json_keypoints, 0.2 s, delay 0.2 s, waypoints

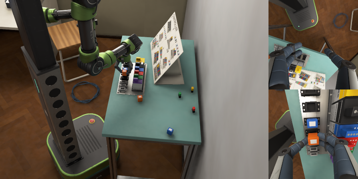R 336 -88 74, 3 -3 -100, 81 -58 4, 21, tips 0 -19 144, 12 20 146, -12 19 147. L 258 154 200, 2 -7 -100, 40 91 -5, 61, tips 0 39 146, 12 -39 147, -12 -39 147. Base. Camera -328 -1217 1303, 37 57 -73, 84 -54 1
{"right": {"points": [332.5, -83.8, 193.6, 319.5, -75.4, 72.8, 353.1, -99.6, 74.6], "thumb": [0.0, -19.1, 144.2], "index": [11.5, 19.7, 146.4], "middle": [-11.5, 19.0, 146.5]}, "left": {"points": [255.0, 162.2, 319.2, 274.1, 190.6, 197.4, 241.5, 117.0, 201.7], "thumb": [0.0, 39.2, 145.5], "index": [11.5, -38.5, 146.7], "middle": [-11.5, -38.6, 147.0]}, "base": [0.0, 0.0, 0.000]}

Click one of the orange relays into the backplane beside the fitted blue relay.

{"right": {"points": [332.3, -83.8, 190.0, 325.9, -79.6, 69.5, 347.2, -95.4, 70.7], "thumb": [0.0, 6.9, 132.1], "index": [11.5, -3.2, 136.4], "middle": [-11.5, -5.0, 136.5]}, "left": {"points": [254.2, 162.2, 319.4, 273.3, 190.7, 197.6, 240.7, 116.9, 202.0], "thumb": [0.0, 39.3, 145.5], "index": [11.5, -38.4, 146.7], "middle": [-11.5, -38.7, 147.0]}, "base": [-0.1, -0.1, 0.001]}
